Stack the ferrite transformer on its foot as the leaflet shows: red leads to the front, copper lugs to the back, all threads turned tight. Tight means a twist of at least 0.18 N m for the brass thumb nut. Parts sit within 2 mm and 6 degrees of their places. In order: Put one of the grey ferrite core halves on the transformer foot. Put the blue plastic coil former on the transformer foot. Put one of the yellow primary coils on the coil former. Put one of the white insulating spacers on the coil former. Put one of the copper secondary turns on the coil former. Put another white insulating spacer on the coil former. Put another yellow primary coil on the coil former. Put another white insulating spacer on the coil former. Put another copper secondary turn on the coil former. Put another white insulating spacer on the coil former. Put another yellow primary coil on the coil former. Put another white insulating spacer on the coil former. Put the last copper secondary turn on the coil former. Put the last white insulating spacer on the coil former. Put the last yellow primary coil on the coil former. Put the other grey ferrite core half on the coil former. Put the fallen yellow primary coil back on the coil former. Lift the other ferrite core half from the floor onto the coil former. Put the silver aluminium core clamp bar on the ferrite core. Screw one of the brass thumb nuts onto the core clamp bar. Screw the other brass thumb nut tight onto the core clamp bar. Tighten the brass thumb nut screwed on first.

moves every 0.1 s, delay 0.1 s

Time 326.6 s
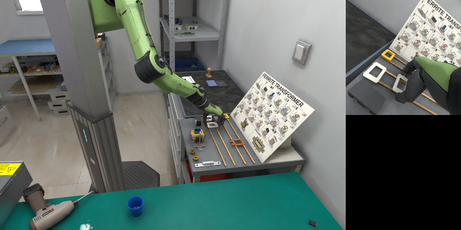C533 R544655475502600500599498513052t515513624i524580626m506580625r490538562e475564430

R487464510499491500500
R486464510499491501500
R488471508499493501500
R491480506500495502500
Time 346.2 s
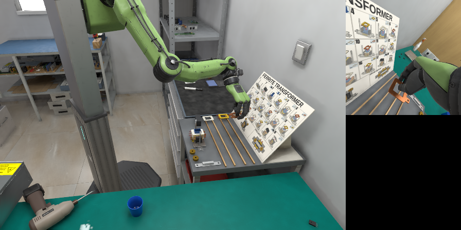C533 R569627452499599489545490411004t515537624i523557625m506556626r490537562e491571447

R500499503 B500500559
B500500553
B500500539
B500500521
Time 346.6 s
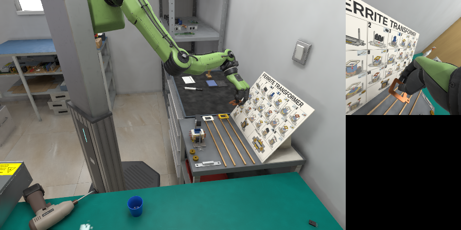C533 R575627477501599489558490419004t515537624i523557625m506556626r490537562e498571458

R500500498
R500500498
hold
hold
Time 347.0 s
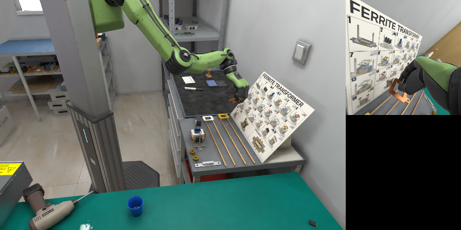C533 R575627480501599488559490420004t515537624i523557625m506556626r490537562e500571462

hold
R494506500500496500500
R487512499500491501500
R481517498499485501500
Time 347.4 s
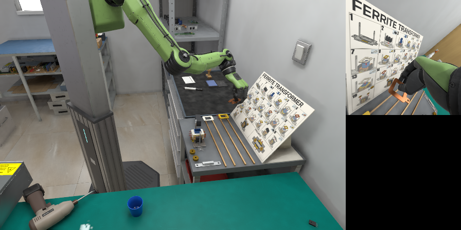C533 R574629480501599488563490423004t515537624i523557625m506556626r490537562e499571461

R480519498500480501500
R479521498500477502500
R478522499500475503500
R478522500500474503500
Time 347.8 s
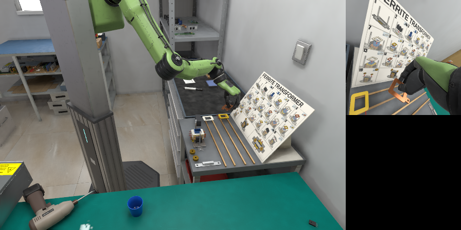C533 R564638479503599488586491450004t515537624i523557625m506556626r490537562e489571447

R479521499501474503500
R479521499501474502500
R479523498501474503500
R479525498502475503500
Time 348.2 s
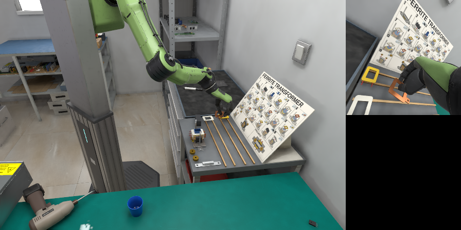C533 R555647478503599490599495487004t515537624i523557625m506556626r490537562e482568438

R480526498502478502500
R486523499502485502500
R492518500501491501500
R496510501
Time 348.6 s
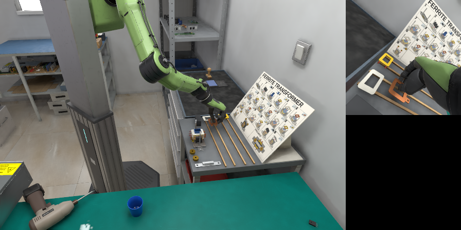C533 R549656478503600492599498510004t515537624i523557625m506556626r490537562e478568436

R499503501501499500500
hold
hold
R500504500501497500500
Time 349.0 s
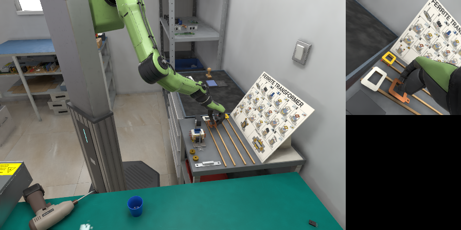C533 R549658478503600493599498512004t515537624i523557625m506556626r490537562e477569437

R499508501502494499500
R499508501502495499500
R500505501
hold
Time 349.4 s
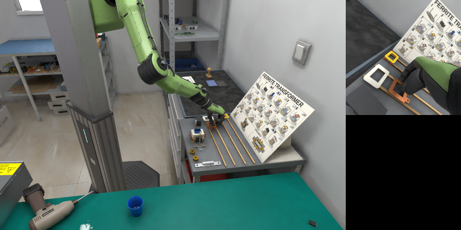C533 R549661478504600496598497518004t515537624i523557625m506556626r490537562e476571438

R500500500
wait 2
Rt500507498i499497499m500496499r500499501
Rt500499500i500499500m500499500r500501500
Rt500498500i500502500m500501500r500501500
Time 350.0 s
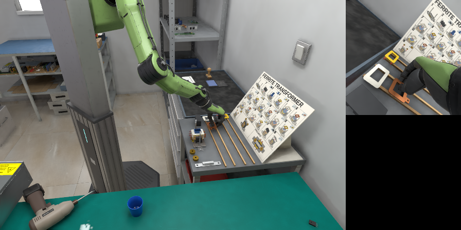C533 R549661478504600496598497518005t515537624i523557625m507556626r490537562e476571438

Rt500498500i500503500m500503500
Rt500497500i500504500m500504500r500499500
Rt500493500i500508500m500509500r500500501
Rt500486500i500515500m500516499r500501502
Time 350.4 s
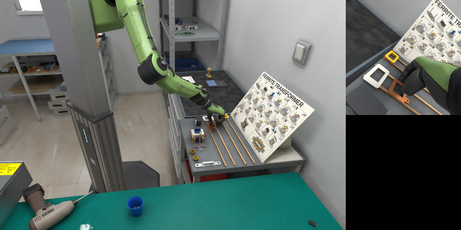C533 R549661478504600496598497518012t515533625i523561626m507560626r490538562e476571438

Rt500479500i500521500m500521499r500502503
Rt500477500i500522500m500522500
Rm500515500r500501502
Rt500482500
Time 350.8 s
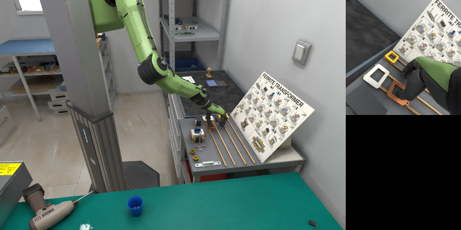C533 R549661478504600496598496518052t515518625i523585626m507584626r490539565e476571438

Rt500481499i501504500
Rt501479499i501505500m500504500
Rt501477498
Rt501475497i501506499m500504500
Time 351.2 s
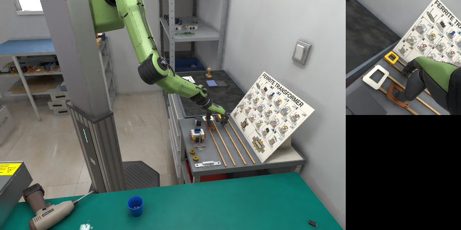C533 R549661478505600496598496518055t515516624i523585626m507587625r490540566e476570438

Rt501473497i501507499
Rt501472497i501508499
Rt502472497
Rt503472496i500499500m500499500
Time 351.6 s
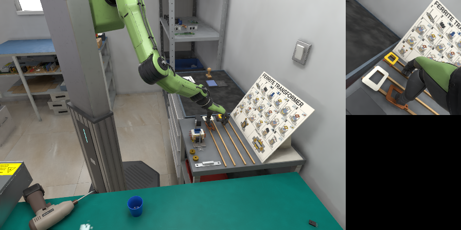C533 R550660479505600496598496518065t513512624i524592625m507591625r490540566e476570438

Rt503471496m500498500
R495500497t504470495i499497500
R495495497499503501500t505472496
R495493497500506501500t506475496
